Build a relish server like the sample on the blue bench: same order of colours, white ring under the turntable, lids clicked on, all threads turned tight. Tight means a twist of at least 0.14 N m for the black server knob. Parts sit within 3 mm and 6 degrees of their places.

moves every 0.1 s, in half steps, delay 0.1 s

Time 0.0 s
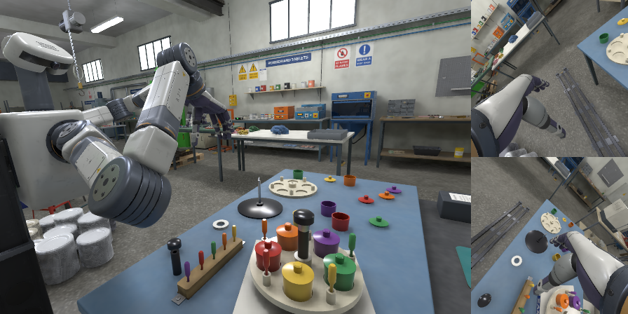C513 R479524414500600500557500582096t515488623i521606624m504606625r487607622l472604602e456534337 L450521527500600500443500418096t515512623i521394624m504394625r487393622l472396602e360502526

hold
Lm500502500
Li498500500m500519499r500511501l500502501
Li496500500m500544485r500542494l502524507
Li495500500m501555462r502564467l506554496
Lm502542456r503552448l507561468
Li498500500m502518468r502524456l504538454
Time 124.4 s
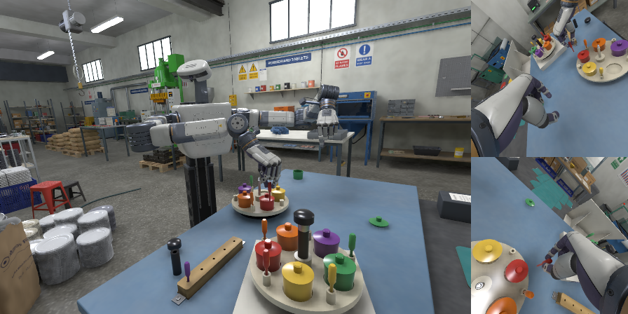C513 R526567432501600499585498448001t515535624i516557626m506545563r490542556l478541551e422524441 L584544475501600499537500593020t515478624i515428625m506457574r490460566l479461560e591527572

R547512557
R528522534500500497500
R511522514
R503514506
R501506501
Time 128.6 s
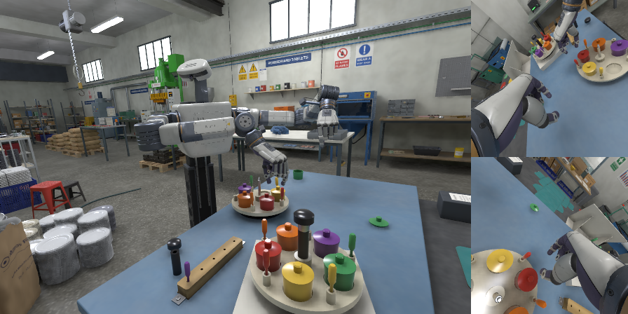C513 R529568434502600498585498447021t515522624i515572626m506544574r490540565l479539559e424524442 L584545475500600499537500593020t515478624i515428625m506457574r490460566l479461560e591527572

R432506416501500501500
R433504417
R433506417
R432506416e450502501
R432506416e459500501
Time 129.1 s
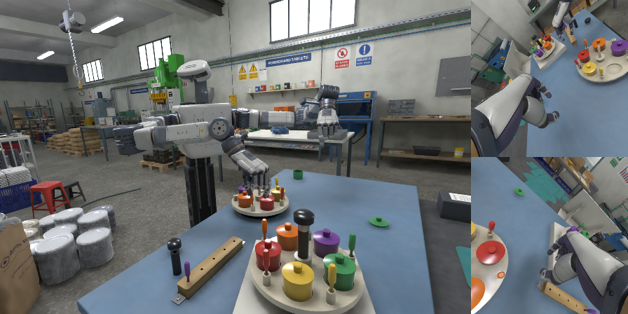C513 R511569412501600499585498448021t515522624i515572626m506544574r490541566l478539559e408526440 L584544475501600499537501593020t515478624i515428625m506457574r490460566l479461560e591528572

R431506414e463504502
R432506416501500501500e472504502
R431506414
R432506416
R431506414499500501500
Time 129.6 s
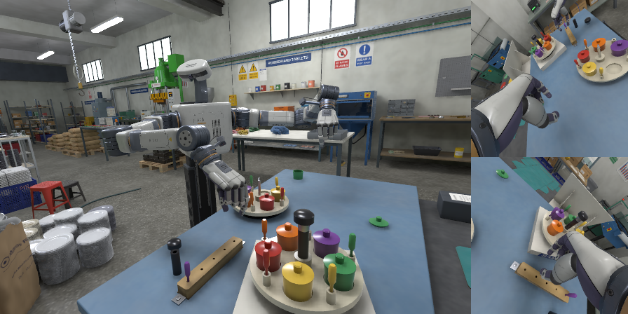C513 R493570390501600500585499448021t515522624i515572626m506544574r490541566l478539559e399527441 L584545475501600499537500593020t515478624i515428625m506457574r490460566l479461560e591527572

R432506416
R435506418
R435510418
R440516424
R457524444
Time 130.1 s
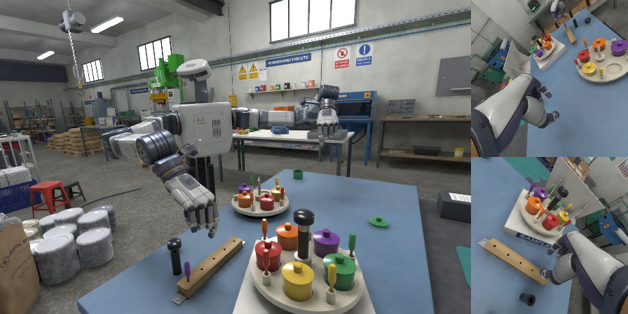C513 R475572368500600500585499448021t515522624i515572626m506544574r490541566l478539559e401529441 L583544475501600499537500593020t515478624i515428625m506457574r490460566l479461560e591527572

R476526470
R490520487
R494512494
hold
R500504500
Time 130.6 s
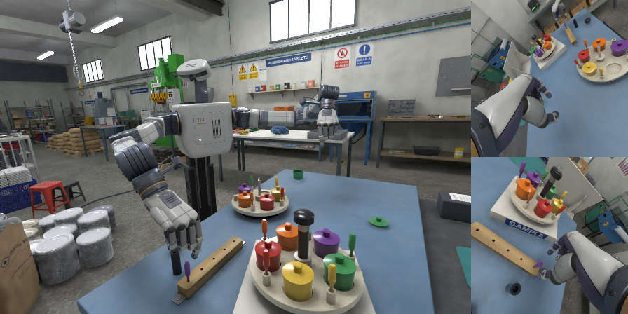C513 R468577359500600499585499448021t515522624i515572626m506544574r490541566l478539559e406531441 L584544475501600499537500593020t515478624i515428625m506457574r490460566l479461560e591527572

R501502499501500501500
R500500500
hold
hold
R499516501t500505500i500493500
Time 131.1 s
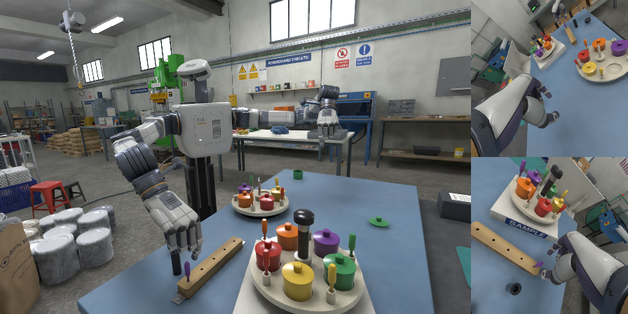C513 R468578359500600500585500448021t515522624i515572626m506544574r490541566l478539559e407530441 L584545475501600499537500593020t515478624i515428625m506457574r490460566l479461560e591527572

R499534501
R499542501t500505500i500493500e499512501
R500538500t500505500i500493500
R500526500t500505500i500493500
R501516501t500505500i501493500
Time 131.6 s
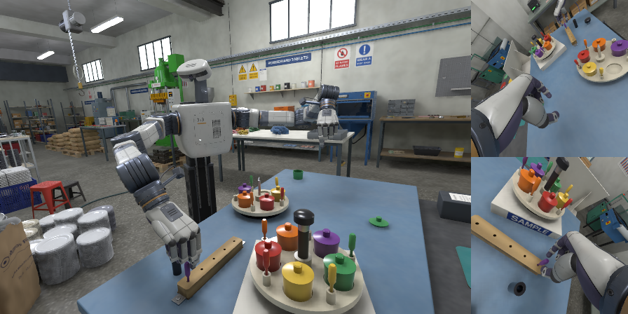C513 R468585359500600500585500448011t515528625i515564626m506544574r490541566l478539559e407533441 L584544475501600499537500593020t515478624i515428625m506457574r490460566l479461560e591527572

R500506500t500505500i501492500
Rt500505500i501493500
Rt500503500
Rt501505498i501493497
R499502499t501510496i501490496m500500497r500500498l500501498
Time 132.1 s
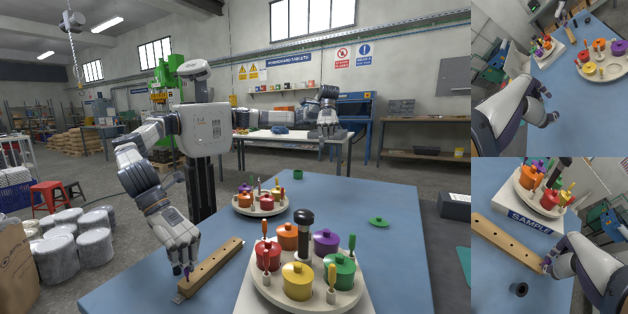C513 R468587360500600500585500448003t515532625i516555627m506544574r490541566l478539559e407534441 L584544475501600499537500593020t515478624i515428625m506457574r490460566l479461560e591527572

Rt502514495i502488495r500500497l501500497
Rt502516495i502491496m500500497l501501497
R499496501t502514496i502493497m500500497r500500497l501501497
R499478501t502511497i501496498m500500497r500500497
R500456503t502508499i500498499m500500497l500500498
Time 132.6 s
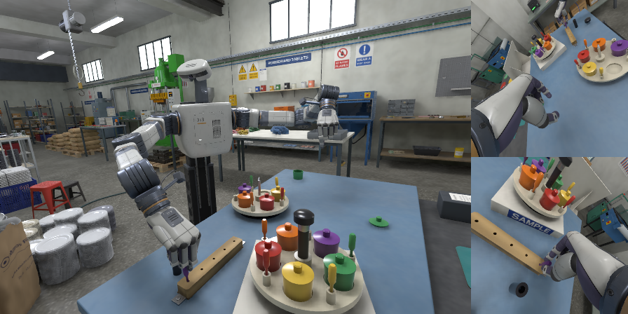C513 R468587360500600500585500448002t515531625i517551626m506544571r490541563l479540556e407534441 L584545475501600499537500593020t515478624i515428625m506457574r490460566l479461560e591527572

R504442516500498500500t502508498m500500497r500501497l500500498
R509440533500496500500t502509498r500501498
R517454564500494500500
R524474594501492499500
R527486608501492499500t502510498e426496513
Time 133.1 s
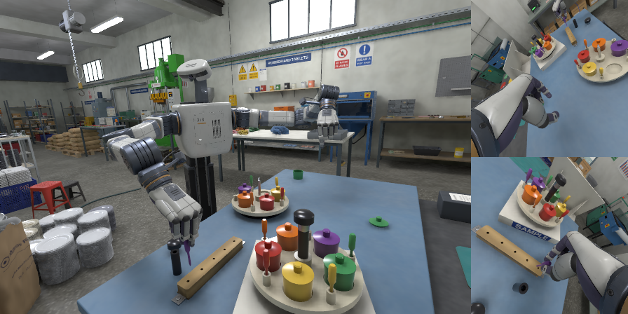C513 R470574367500600499587500450003t515530625i517552626m506544567r490541559l479540553e398530441 L584545475500600499537500593020t515478624i515428625m506457574r490460566l479461560e591527572

R528490612501492499500t501512497i500497498e438492513
R529492611501492499500t501513496i500496498m500500499r500501499l500501499e455492511
R529492611501492499500t502514496i501495498m500501498r500501498
R529492611501492499500t502515495i501494497m500500497l500501499
R529492611501492499500i501493497m500501498r500501498l500501499
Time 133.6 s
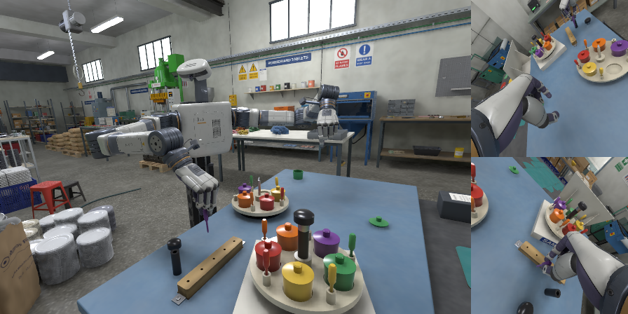C513 R478571399501600499590499457002t515531625i517552626m506545565r490542558l478541552e381528445 L584544475500600499537500593020t515478624i515428625m506457574r490460566l479461560e591527572

R529492611501492499500t502514496i501493497m500500498
R529492611501490499500i501493497l500500499
R528492609501490499500i501493497e501492499
R529490611501492499500
R529490611501492499500
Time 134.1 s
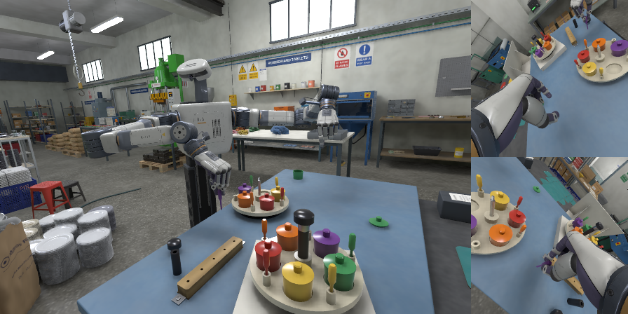C513 R485569425502600499593498463002t515531624i517552626m507545563r490543556l478542551e380528445 L584545475501600499537500593020t515478624i515428625m506457574r490460566l479461560e591527572

R529492611501492499500
R528494609500492500500
R527500602500492500500
R520512575
R513522548503496500500t503512497i501495498
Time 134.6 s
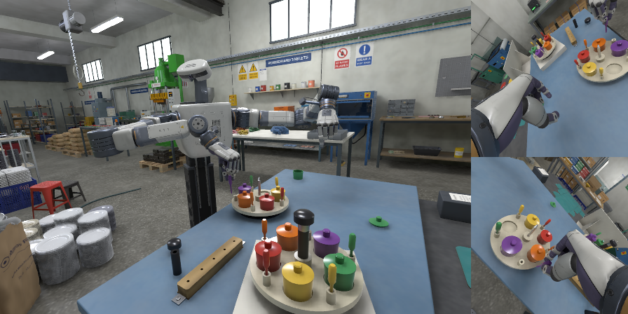C513 R492567453503600499595497470002t515531624i517552626m507545563r490543556l478542551e387528443 L584544475501600499537500593020t515478624i515428625m506457574r490460566l479461560e591527572

R505522523t503514496i501494497
R501516507t502510497i500497498
Rt501508498i500498499m500500501r500500501l501500501
Rt501509498m500500502r500499502l501499502
R500500500i500498499m500500503
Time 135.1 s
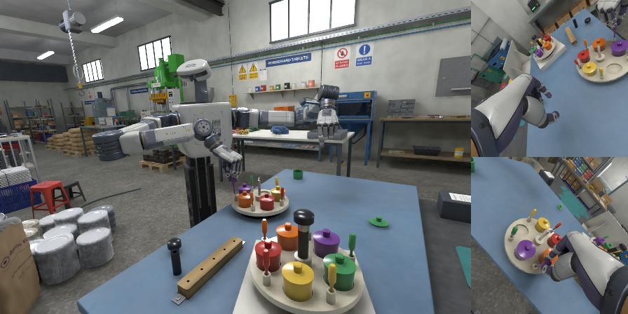C513 R494572460503600500596497471003t516531625i517552626m507545563r490543556l478542551e390530443 L583544475501600499537500593020t515478624i515428625m506457574r490460566l479461560e591527572

Rr500499502
hold
R503504500497500497500
R504508501494500497500e503500500
R503510503e503502500
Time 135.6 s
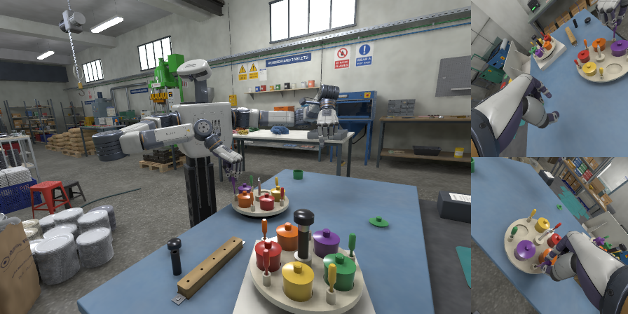C513 R494572460504600499596496471003t516531625i516552626m507545566r490542559l479541553e390531443 L584544475501600499537500593020t515478624i515428625m506457574r490460566l479461560e591527572

R501510501e500502500
R501512501
R501510499499500499500
R501510499
R500510500
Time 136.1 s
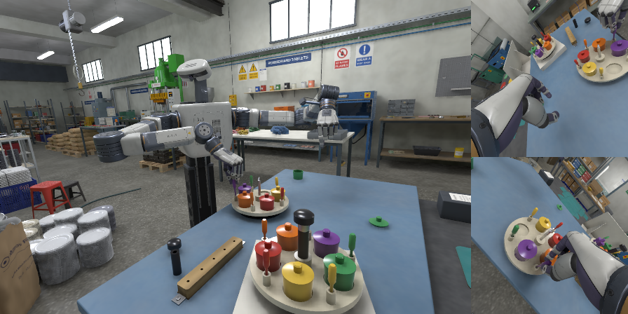C513 R495575460505600497596495472003t516531625i516552626m507545566r490542559l479541553e390531443 L584545475501600499537500593020t515478624i515428625m506457574r490460566l479461560e591527572

R500510500
R500510500
R500510500
R500510500
R500510500
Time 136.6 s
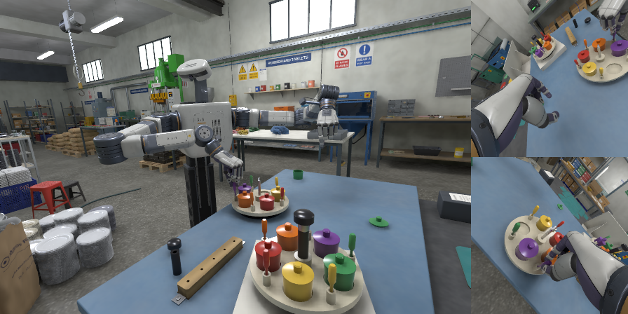C513 R495577460505600497596495472003t516531625i516552626m507545566r490542559l479541553e390533443 L584544475501600499537500593020t515478624i515428625m506457574r490460566l479461560e591527572

R500510500
hold
hold
R500500500t500510497m500499501l500500501
hold
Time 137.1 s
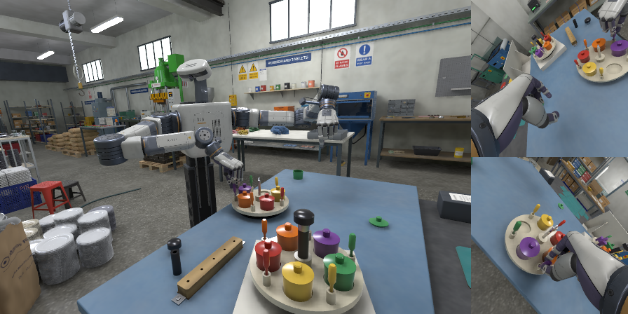C513 R495579460505600497596495472003t516531625i516552626m507545566r490542559l479541553e390534443 L583544475501600499537500593020t515478624i515428625m506457574r490460566l479461560e591527572

Rr500500499
Rm500500499l500500499
hold
hold
Rt500505499i500498500
R499498499t500501500i500500501m500500501l500500501
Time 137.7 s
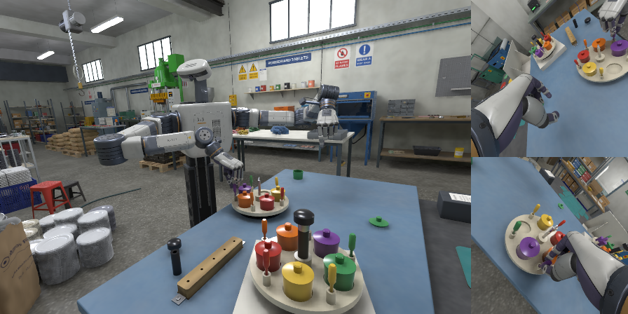C513 R495579460505600497596495472002t515532624i516553626m507544566r490542558l478541553e390534443 L584544475501600499537500593020t515478624i515428625m506457574r490460566l479461560e591527572

Rt500498500i500502500
Rt500495500i499503500
Rt500491500i498512500m500500502r500500502l500500501
Rt500480499i498528498m500500504r500498503l500500502
Rt500485500i498526499m500500506r500498504l500500503
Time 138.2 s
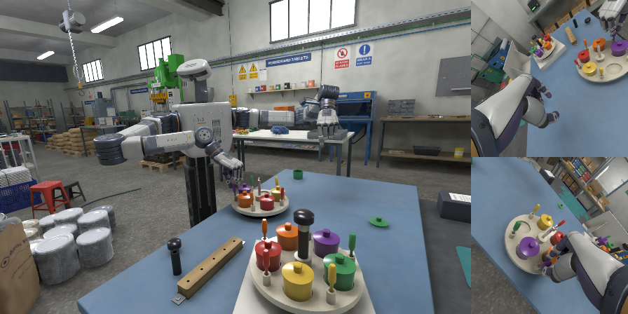C513 R495578460505600497596495472008t515527625i516556627m507544567r490542559l478541554e390534443 L584544475501600499537500593020t515478624i515428625m506457574r490460566l479461560e591527572

R500496500t500495500i500513499r500498503l501500502
R500472500t500504500i501500500m500500503r500500502l501500502
R500448497i501496500m500500502r500500502
R492444480r500500502l500500502
R481458457501500501500r500500502
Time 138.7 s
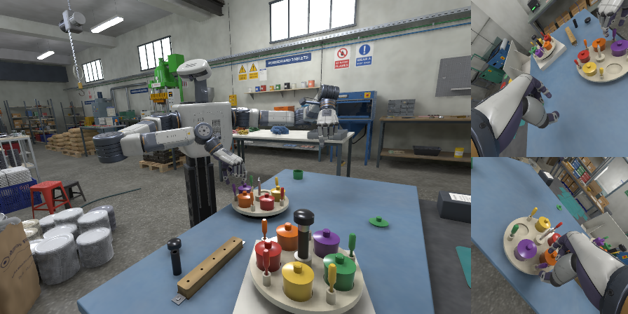C513 R495573460505600497596494471028t515517624i515577626m507544573r490540563l479540557e390531443 L584544475501600499537500593020t515478624i515428625m506457574r490460566l479461560e591527572

R467480426
R458498405501500501500r500501501l501499501
R454510395501500501500
R455512396501500501500
R456512395500500503500e467498512
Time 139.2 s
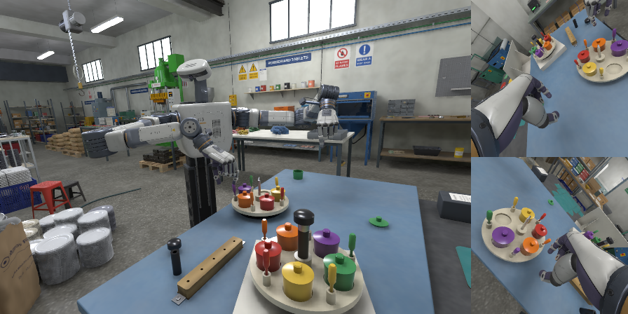C513 R486568441504600498596496471027t515518624i515576626m507544574r490540565l479540559e379528446 L583544475501600499537500593020t515478624i515428625m506457574r490460566l479461560e591527572

R456512395500500503500e476498510
R454514395e484500507
R454514395501500501500e494504503
R454514395e500504500
R454514395
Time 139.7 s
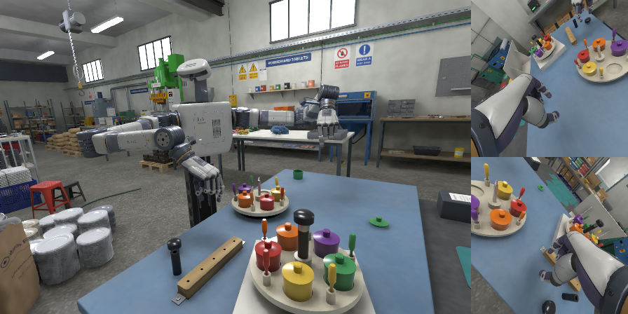C513 R474572413502600499596498472027t515518624i515576626m507544574r490540566l479539559e373528448 L583545475501600499537500593020t515478624i515428625m506457574r490460566l479461560e591527572

R455512396500500503500
R455512396
R456516398
R458522405
R469528430500500503500
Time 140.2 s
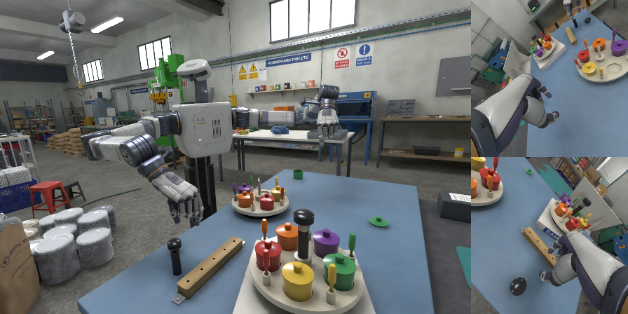C513 R462575385501600500596499472027t515518624i515576626m507544574r490540566l479539559e379531446 L584544475501600499537500593020t515478624i515428625m506457574r490460566l479461560e591527572

R481530457
R492524480
R497514491
R499506499
R500502500
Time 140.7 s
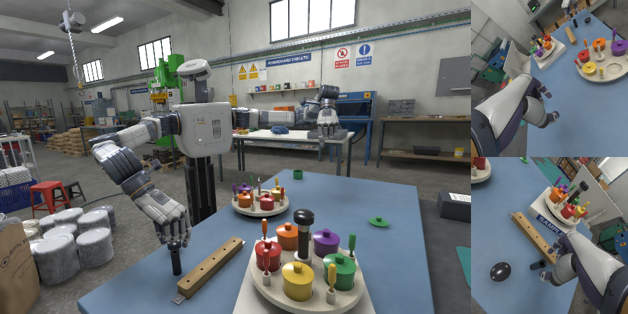C513 R457581374500600501596500472027t515518624i515576626m507544574r490540566l479539559e386533444 L584544475501600499537500593020t515478624i515428625m506457574r490460566l479461560e591527572

hold
hold
R500514500t500505500i500494500
R499528501
R499534501i500494500e499506501
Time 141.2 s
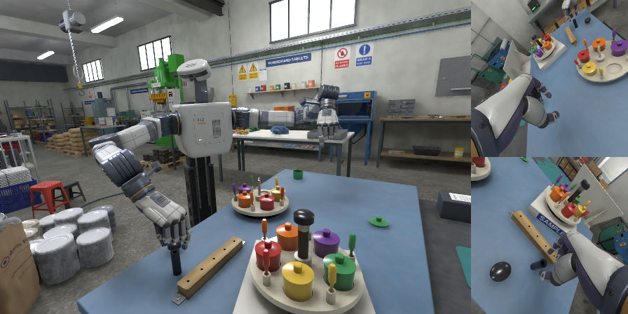C513 R457584375499600500596501472023t515520624i515573626m507544574r490540566l479539559e386534444 L584544475501600499537500593020t515478624i515428625m506457574r490460566l479461560e591527572

R500530500499500499500t500504500i500494500
R499522499t500504500i500494500
R500514500t500504500i500494500
Rt500504500i500494500
Rt500504500i500494500
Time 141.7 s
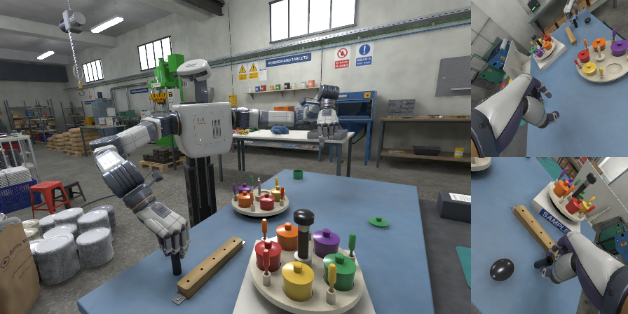C513 R457590375500600500596500472013t515526624i515564626m507544574r490540566l479539559e386536444 L584544475501600499537500593020t515478624i515428625m506457574r490460566l479461560e591527572

R500500500t500505500i501494500
Rt500502500i501496499
Rt500507498i501491497m500500499r500500499l500500499
Rt501513496i502487495m500500497r500500497l500500497
Rt501516495i502486495
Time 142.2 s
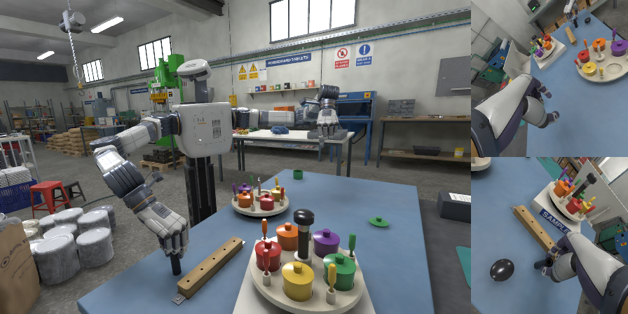C513 R457590375500600500596500472010t515527625i516560626m507544574r490540565l479540559e386536444 L584544475501600499537500593020t515478624i515428625m506457574r490460566l479461560e591527572

R500498500t501516495i502485495m500500497r500500497
R503480503m500500497r500500497l501500498
R508460511m500500497l501501498
R525448534t502514496m500500497r500500497l500501498
R542448560m500500497r499500497l500500498
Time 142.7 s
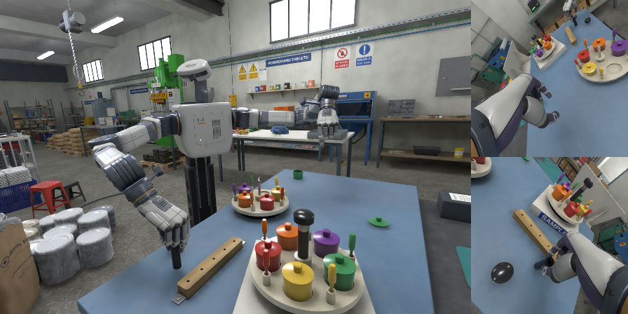C513 R458585376500600500596500472008t515529624i515560626m507544569r491540561l479540555e385534444 L584545475501600499537500593020t515478624i515428625m506457574r490460566l479461560e591527572

R555454577
R561460586m500500497r500501498l500501498
R564464586e494478500
R562466587m500500497l500501498
R562466587m500501498r499501499
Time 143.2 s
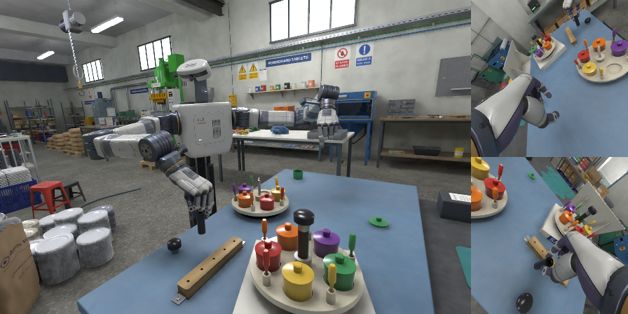C513 R473573397500600499596500472008t515529624i515560626m507544565r491541557l479541552e380529445 L584544475500600499537500593020t515478624i515428625m506457574r490460566l479461560e591527572

R562466587
R564464586503500500500
R564466586r500502499e534480489
R564466589e537478489
R562464587e543478489
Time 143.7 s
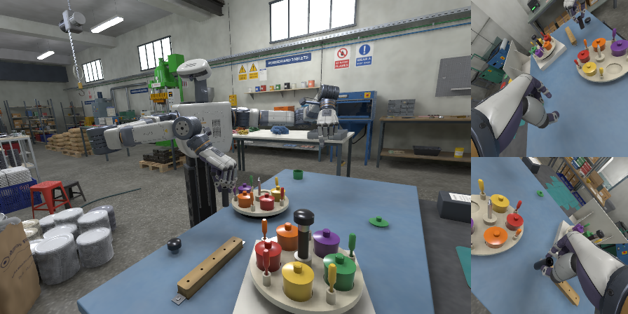C513 R490564420500600500596500471009t515529624i515560626m507545563r490542556l478541551e386525443 L584545475501600499537500593020t515478624i515428625m506457574r490460566l479461560e591527572

R561466586e551478489
R562466584e555476491
R562466587
R562466587
R562468584
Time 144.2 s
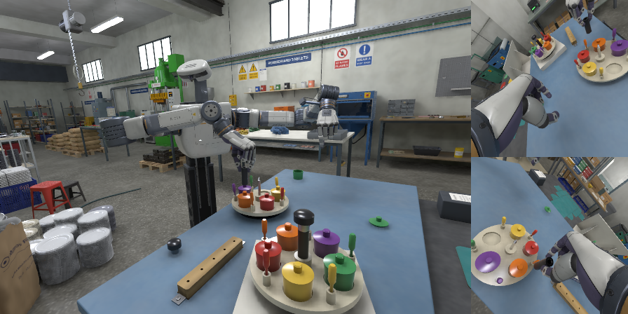C513 R506555443500600501596500472009t515529624i515560626m507545563r490543556l478541551e400519441 L584545475501600499537500593020t515478624i515428625m506457574r490460566l479461560e591527572

R558476580
R544492560
R528510540
R512516519
R503514506
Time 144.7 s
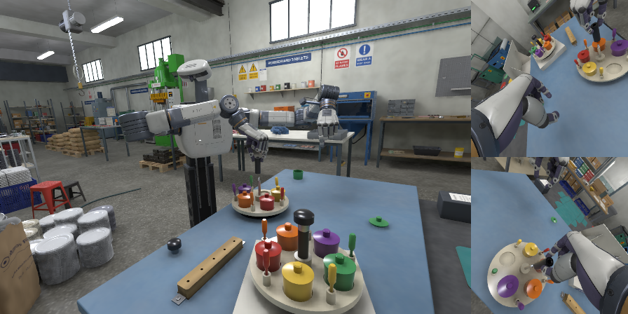C513 R518553459500600500596500472009t515529624i515560626m507545563r490543556l478541551e415516441 L584545475501600499537500593020t515478624i515428625m506457574r490460566l479461560e591527572

hold
hold
hold
R500500500
R501504501496500499500
R503508503493500496500e497494500
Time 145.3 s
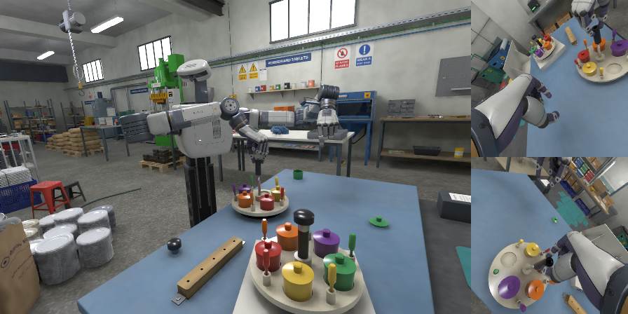C513 R518554459500600500596499472009t515529624i515560626m507545563r490543556l478541551e416517441 L584544475501600499537500593020t515478624i515428625m506457574r490460566l479461560e591527572

R503510503e500498500
R500510500
R500512500
R500512500
R500512500
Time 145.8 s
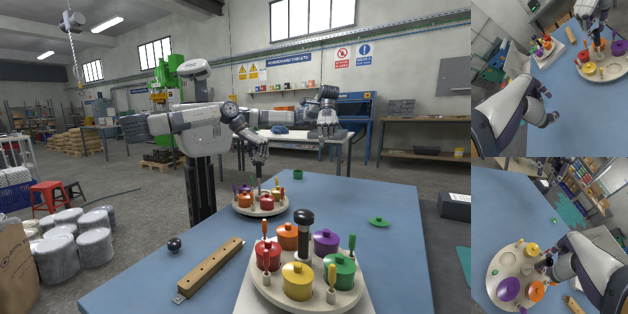C513 R519557459502600498596497472009t515529624i515560626m507545563r490543556l478541551e416517441 L584545475501600499537500593020t515478624i515428625m506457574r490460566l479461560e591527572

R500512500
R500512500
R500510500
R500510500
R500510500
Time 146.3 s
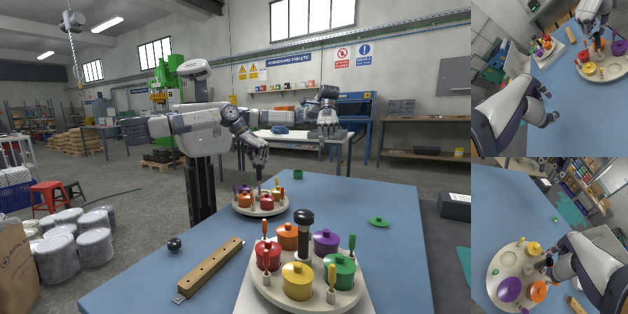C513 R519560460502600498596498472009t515529624i515560626m507545563r490543556l478541551e416519441 L584544475501600499537500593020t515478624i515428625m506457574r490460566l479461560e591527572

R500512500
R500512500
hold
hold
hold
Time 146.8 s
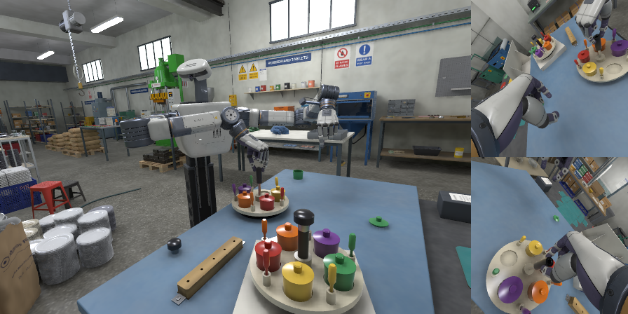C513 R519562460502600498596498472009t515529624i515560626m507545563r490543556l478541551e416520441 L584544475501600499537500593020t515478624i515428625m506457574r490460566l479461560e591527572

R500506500
R500520500
R500536500
R500546500
R500548500
R500538500
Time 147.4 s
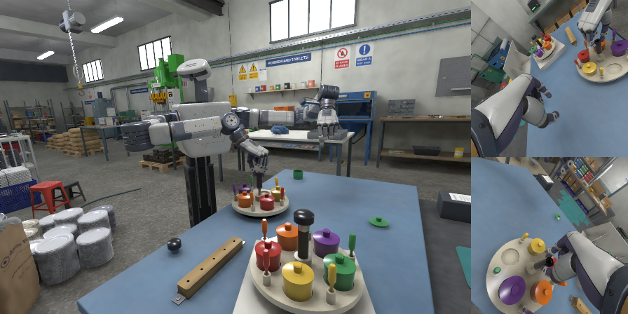C513 R519569460502600498596498472009t515529624i515560626m507545563r490543556l478541551e416524441 L584544475501600499537500593020t515478624i515428625m506457574r490460566l479461560e591527572

R500524500
R500514500
R500510500
hold
hold
